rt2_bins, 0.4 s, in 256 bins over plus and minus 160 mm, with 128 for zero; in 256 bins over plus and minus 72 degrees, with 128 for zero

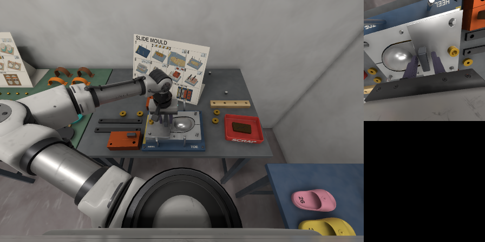R 632 73 69, 1 0 -100, 0 100 0, 35. Base. Head 0 54. Camera 243 0 609, 58 0 -81, 0 -100 0

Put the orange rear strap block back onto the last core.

0 140 130 160 128 129 113 181 128 128 128 128 128
